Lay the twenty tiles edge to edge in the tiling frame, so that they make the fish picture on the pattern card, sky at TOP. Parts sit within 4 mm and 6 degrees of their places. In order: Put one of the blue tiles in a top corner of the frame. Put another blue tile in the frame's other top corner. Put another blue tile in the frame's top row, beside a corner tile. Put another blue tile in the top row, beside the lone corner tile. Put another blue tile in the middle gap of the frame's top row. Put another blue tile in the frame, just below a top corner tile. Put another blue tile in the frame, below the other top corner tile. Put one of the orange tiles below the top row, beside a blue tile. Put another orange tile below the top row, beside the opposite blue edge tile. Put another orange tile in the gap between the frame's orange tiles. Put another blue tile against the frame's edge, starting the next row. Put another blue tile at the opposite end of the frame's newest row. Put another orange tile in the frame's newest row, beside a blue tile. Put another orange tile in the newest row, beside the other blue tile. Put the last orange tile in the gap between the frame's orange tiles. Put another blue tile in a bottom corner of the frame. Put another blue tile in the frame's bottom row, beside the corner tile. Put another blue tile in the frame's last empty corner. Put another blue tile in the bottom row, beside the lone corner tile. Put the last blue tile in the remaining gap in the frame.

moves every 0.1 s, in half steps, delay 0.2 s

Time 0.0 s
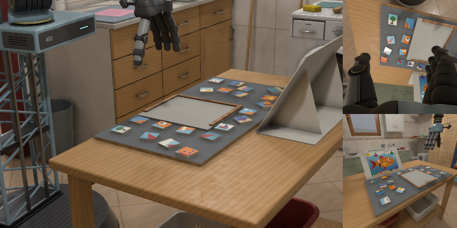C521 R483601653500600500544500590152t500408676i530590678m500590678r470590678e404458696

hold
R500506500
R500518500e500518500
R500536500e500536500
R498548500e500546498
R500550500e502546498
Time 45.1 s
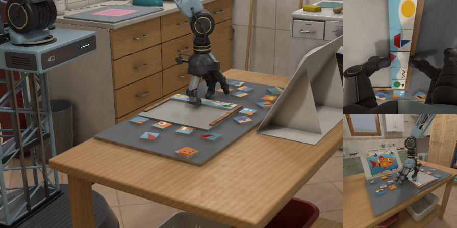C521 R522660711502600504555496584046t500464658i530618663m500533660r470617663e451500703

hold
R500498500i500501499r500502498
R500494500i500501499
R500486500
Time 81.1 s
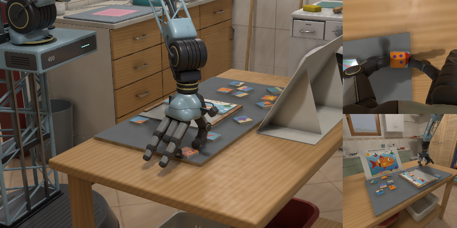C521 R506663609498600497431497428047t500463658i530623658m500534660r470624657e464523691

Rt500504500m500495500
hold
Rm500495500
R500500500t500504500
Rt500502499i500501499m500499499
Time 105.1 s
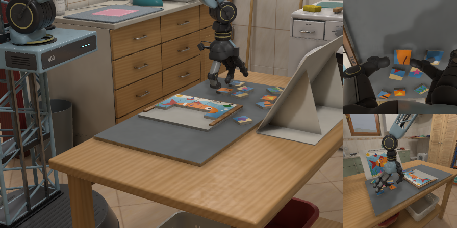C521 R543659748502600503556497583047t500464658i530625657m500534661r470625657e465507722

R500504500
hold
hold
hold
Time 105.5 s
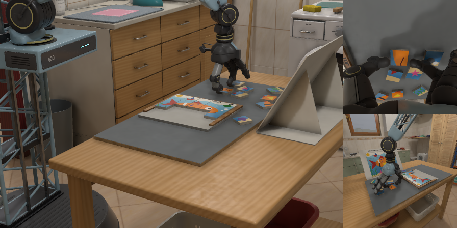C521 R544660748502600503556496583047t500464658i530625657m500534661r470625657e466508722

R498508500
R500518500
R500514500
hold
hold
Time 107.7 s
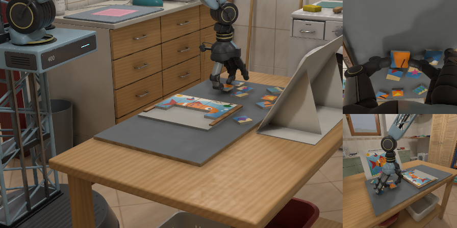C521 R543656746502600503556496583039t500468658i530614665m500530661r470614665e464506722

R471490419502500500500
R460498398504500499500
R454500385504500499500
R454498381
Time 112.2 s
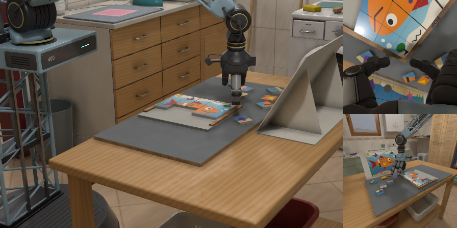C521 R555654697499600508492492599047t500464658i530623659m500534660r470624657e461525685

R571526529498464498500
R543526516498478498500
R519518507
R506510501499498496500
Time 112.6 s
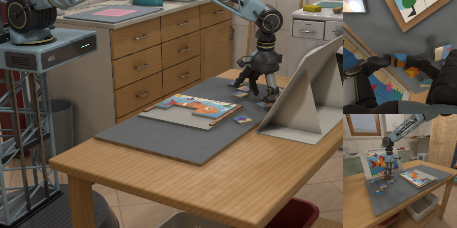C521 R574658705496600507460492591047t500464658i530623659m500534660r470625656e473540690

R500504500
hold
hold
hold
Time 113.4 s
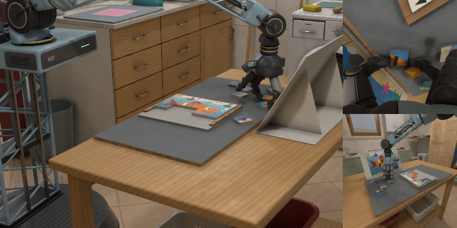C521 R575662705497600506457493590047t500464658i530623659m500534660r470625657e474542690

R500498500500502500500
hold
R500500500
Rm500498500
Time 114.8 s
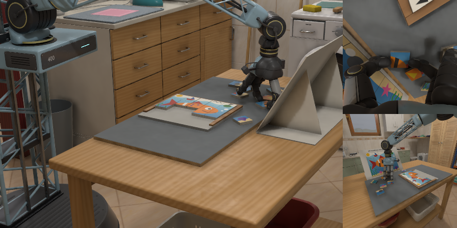C521 R575662705497600506458493591040t500467658i530618663m500530660r470620661e474541690

R488466498500496500500
R471466496500494502500
R445478493500488502500
R422490490500484500500
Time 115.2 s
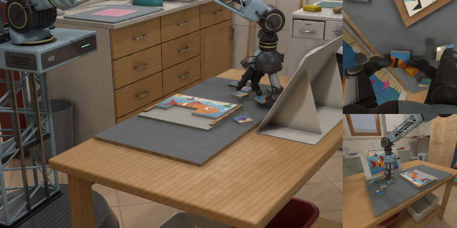C521 R571655705497600506455493589040t500468658i530615665m500530660r470614666e471536689

R399498487502480500500e439446456
R387498485502476502500
R383498484502476502500
R383496486502476502500
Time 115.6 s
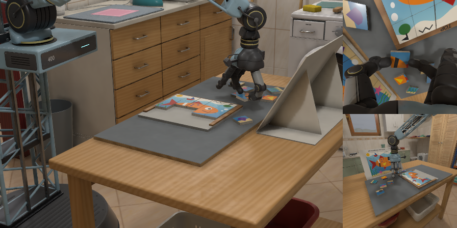C521 R549654702496600506441493581039t500468658i530615665m500530660r470614666e458524681

R381498486503476504500
R381500486503476504500
R383498486503474504500
R385498485500476502500
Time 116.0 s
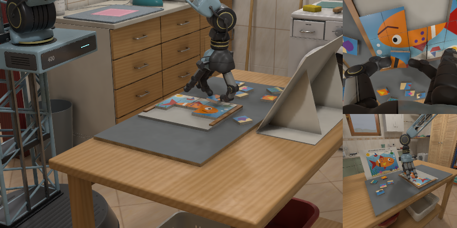C521 R523654699495600505428492569039t500468658i530615665m500530660r470614666e443512675

R395500486500478502500
R410500490503482504500
R436506491503486504500
R463512493500492502500
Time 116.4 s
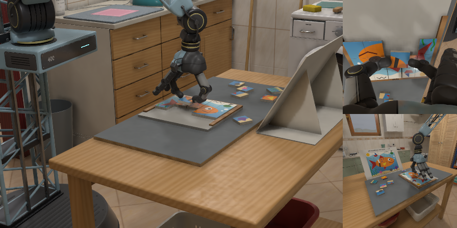C521 R502654697493600505418492557039t500468658i530615665m500530660r470614666e430503672

R484512498
R494508501
hold
hold
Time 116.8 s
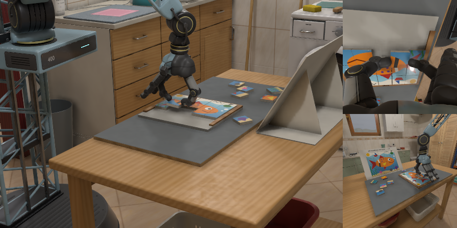C521 R499657696493600504417491555039t500468658i530615665m500530660r470614666e428503672

hold
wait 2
R502508500
R502514500502500500500
R500514500
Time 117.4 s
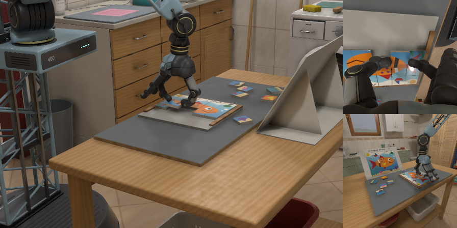C521 R499657696492600505417491555039t500468658i530615665m500530660r470614666e429503671

R498510502
R499508506
R499506506
hold
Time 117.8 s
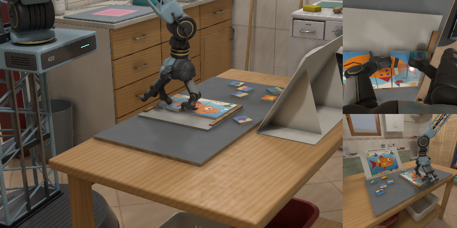C521 R499660697493600505417491555039t500468658i530615665m500530660r470614666e430505671

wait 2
R500498500i500502499m500499500
R500496500t500500499i500501500m500499500
R500494500t500499500m500501500
R500490500
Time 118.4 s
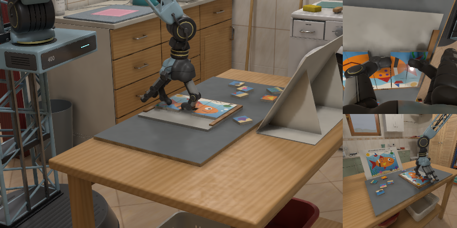C521 R499660697493600505417491555040t500468658i530616665m500530660r470614666e430505671

R500482500t500497500i500501499m500503500r500502499
R502476502t500496500i500506495m500503500r500506495
R513478504500498498500t500497500r500508494
R529482508i500505496r500507494
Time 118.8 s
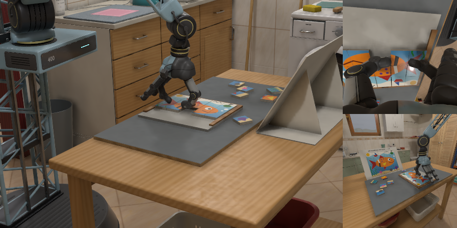C521 R499656697493600505417491555044t500465658i530615665m500533660r470616664e428503671

R559490518i500505496r500505495e531520502
R586498527i500505496r500503497
R608502534498498500500i500505495
R620502538r500502499
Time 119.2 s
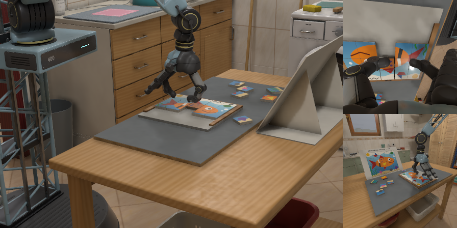C521 R511654701493600505416491554046t500464658i530621660m500534660r470623658e434507672

R627500541500496498500
R629502541
R628502539498498498500
R629502541498498498500
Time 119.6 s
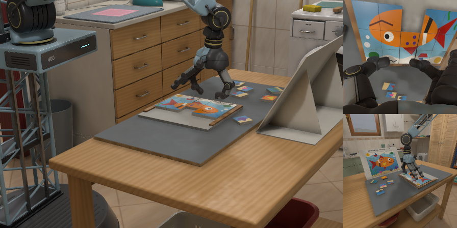C521 R537654709493600505415491552046t500464658i530624657m500534660r470625657e452519678

R627500541497498496500
R624502538497498496500
R614510535497498496500
R599522531497498496500
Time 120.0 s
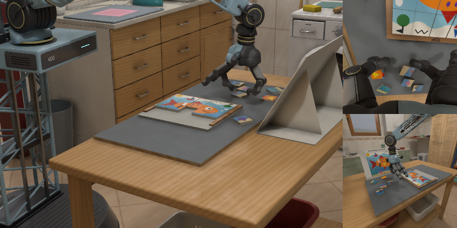C521 R561654716492600504414491551046t500464658i530624657m500534660r470625657e469534688

R569526521
R542526512
R519518504
R506510499
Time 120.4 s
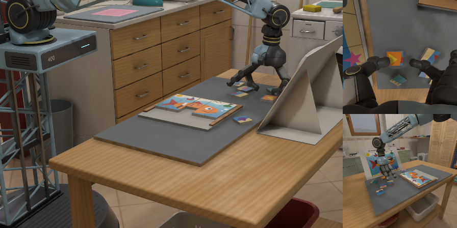C521 R580658722493600504414492550046t500464658i530624657m500534660r470625657e480548698

R500502500500498498500
hold
hold
hold
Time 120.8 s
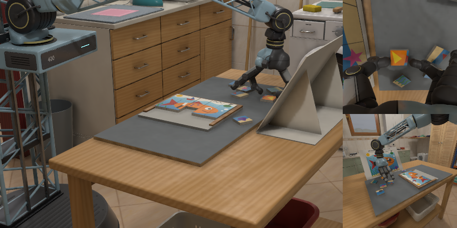C521 R581660723494600503413493549046t500464658i530624657m500534660r470625657e480549698

R500510498
R500518498
R498514498
hold
hold
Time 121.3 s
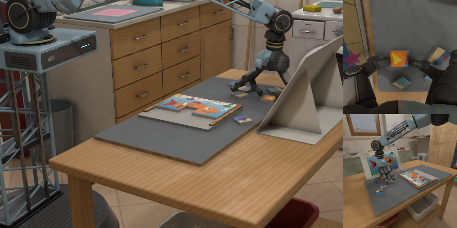C521 R581663722494600503413493549046t500464658i530624657m500534660r470625657e481550698

R500500500
Rm500498500
Rt500504500m500495500
hold
Rm500495500
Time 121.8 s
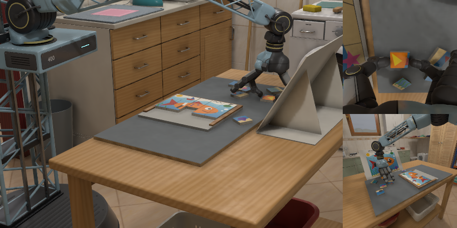C521 R581663722494600503413493549044t500464658i530624657m500532660r470625657e481550698

Rm500499500
Ri500497503m500498499r500498502
Ri500495504r500496504
R500494500i500494505r500495504
R500488500i500493505r500496503
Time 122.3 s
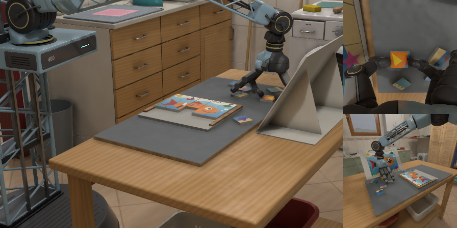C521 R581663722494600503413493549040t500467658i530622659m500530660r470623658e481550698

R500480500t500502499i500495504m500497499r500497503
R498474500i500496503r500495504e493490493
R494466497500510500500i500497502r500495504
R487464492500524500500i500498502r500497502
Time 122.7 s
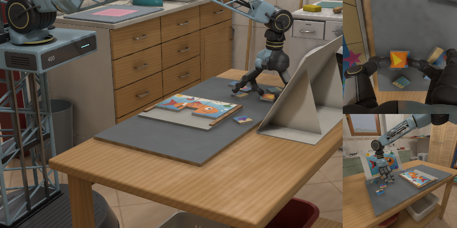C521 R581660722494600503413493549039t500467658i530616664m500530660r470619662e480548698

R474476487500548498500
R463492483498570498500r500499501
R457498480498580500500
R455498480500582500500
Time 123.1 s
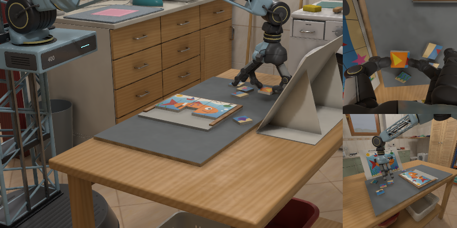C521 R576654720496600504435495576039t500467658i530614666m500530660r470615665e475539695

R455498478498584500500r500501499
R453498478498586500500
R453498480498588500500
R451498478498590500500r500499500
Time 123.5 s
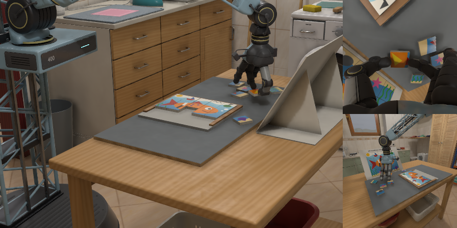C521 R568654716499600504484496599039t500467658i530614666m500530660r470614665e469526696

R451496478498590502500
R450498476498592502500
R450498476498594502500
R448498477496596503500e482460533
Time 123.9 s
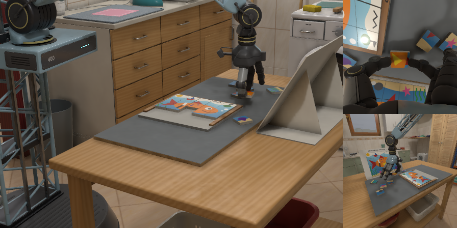C521 R556654711502600503558497582039t500467658i530614666m500530660r470614665e464514702

R448498477497598505500e484462534
R446498475499600504500e485464538
R446498475498602502500
R444498475498604502500
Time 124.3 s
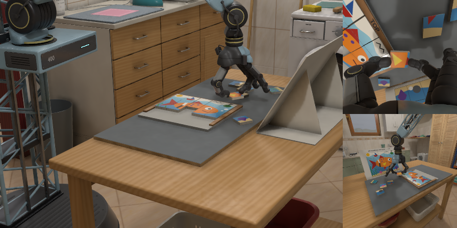C521 R546654706501600500595499530039t500467658i530614666m500530660r470614665e460506710

R444498475501606504500
R444500475501606504500
R444500473500604502500
R444498475500604502500
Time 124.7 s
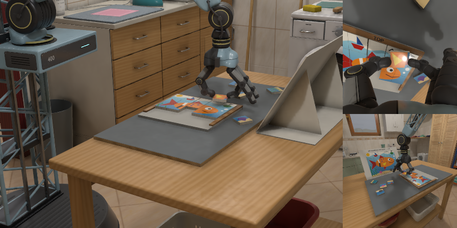C521 R534654701500600500588500453039t500467658i530614666m500530660r470614665e457500718

R446498475502604502500
R444500475502604502500
R444498473502604502500
R446498475502598500500
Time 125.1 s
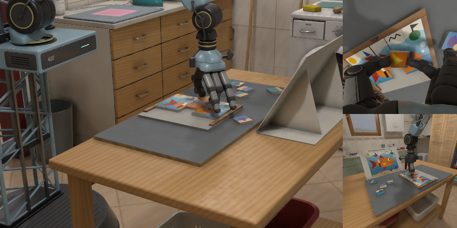C521 R522654696500600502528502404039t500467658i530614666m500530660r470614665e454496723

R453500478502588500500
R463502483500568500500
R476508489500544502500
R487512494500524502500
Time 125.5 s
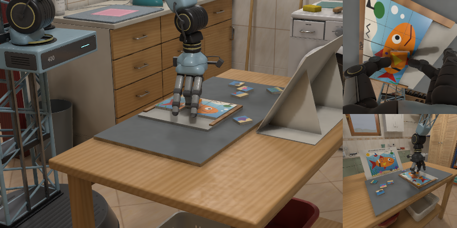C521 R511654691502600504459505409039t500467658i530614666m500530660r470614665e452493727

R495510497
R498504500
hold
hold
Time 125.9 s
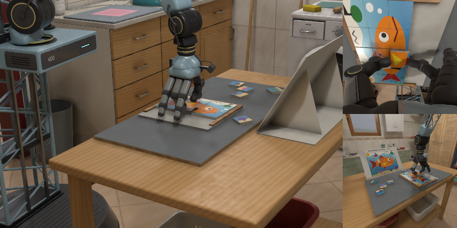C521 R509656689502600504445504416039t500467658i530614666m500530660r470614665e453494727

hold
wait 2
R500502502500500498500
R500504502
R498508502
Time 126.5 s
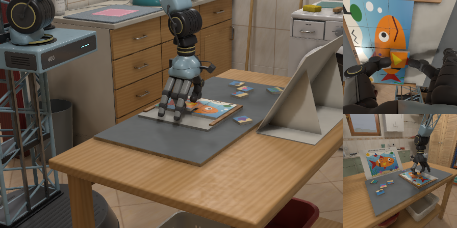C521 R509657690503600504446505416039t500467658i530614666m500530660r470614665e453494727

R498512502
R500514500
R500510500
R502506502
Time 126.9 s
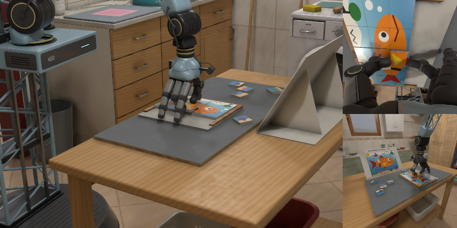C521 R509659690503600504446505416039t500467658i530614666m500530660r470614665e454495726

R503504504
hold
hold
hold
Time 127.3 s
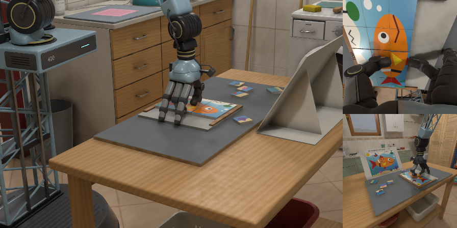C521 R509660690503600504446505416039t500467658i530614666m500530660r470614665e455495726

Rt500501500m500498499
R500498500t500499500m500499500
R500494500m500501500
R500490500
R498482500t500497500i500504497m500504500r500504498
R500476502500498500500t500497500i500507494r500507495
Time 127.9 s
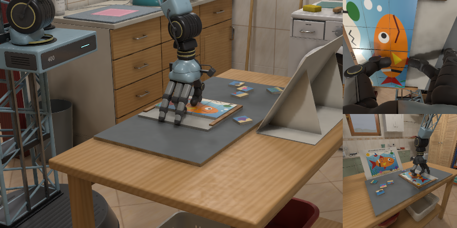C521 R509659690503600504446505416040t500467658i530614666m500530660r470614665e454495727

R511476509498490500500i500508493r500507494
R527482519498478500500i500507494r500505496
R551492533500458500500i500505496
R571498547498438502500r500508493
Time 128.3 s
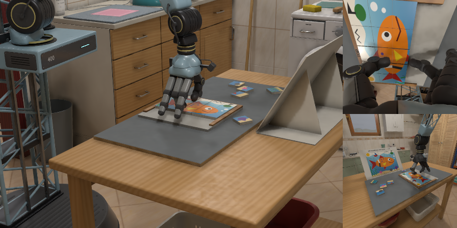C521 R512654692503600503453504412046t500464658i530621659m500534660r470618663e452493729

R591502560498422502500r500505496
R605500573498412500500
R607500572498410498500
R607500572498410498500
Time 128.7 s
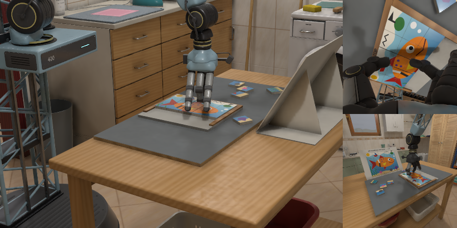C521 R527654703500600503497503400046t500464658i530624657m500534660r470624658e459499732

R607502574498410498500
R607502574498410498500
R607500574499410496500
R607500572499410496500
